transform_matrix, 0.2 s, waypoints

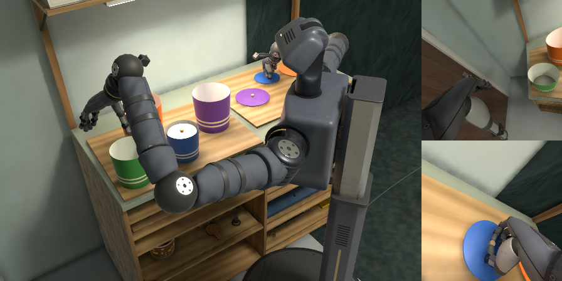R 382 -759 17, 0 0 -100, 57 -82 0, 2, tips 18 33 106, 18 57 107, 6 44 70, -10 40 62, -20 39 56. L 519 321 405, 0 0 -100, -100 0 0, 96, tips 15 12 123, 21 -106 124, 4 -106 125, -13 -107 122, -28 -104 102. Base. Camera -137 1104 1056, 34 -73 -59, -92 -38 -6
right matrix: 0.825 0.565 -0.002 0.382 0.565 -0.825 -0.003 -0.759 -0.004 0.001 -1.000 0.017; gripper: 0.002; thumb: 0.018 0.033 0.106; index: 0.018 0.057 0.107; middle: 0.006 0.044 0.070; ring: -0.010 0.040 0.062; little: -0.020 0.039 0.056
left matrix: 0.000 -1.000 -0.001 0.519 -1.000 0.000 -0.001 0.321 0.001 0.001 -1.000 0.405; gripper: 0.096; thumb: 0.015 0.012 0.123; index: 0.021 -0.106 0.124; middle: 0.004 -0.106 0.125; ring: -0.013 -0.107 0.122; little: -0.028 -0.104 0.102
base: 0.000 0.000 0.000

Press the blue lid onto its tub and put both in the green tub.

right matrix: 0.815 0.580 -0.001 0.386 0.580 -0.815 -0.003 -0.745 -0.003 0.002 -1.000 0.034; gripper: 0.000; thumb: 0.019 0.036 0.104; index: 0.020 0.052 0.105; middle: 0.006 0.044 0.067; ring: -0.010 0.040 0.059; little: -0.020 0.039 0.055
left matrix: 0.000 -1.000 0.002 0.519 -1.000 0.000 -0.001 0.321 0.001 -0.002 -1.000 0.405
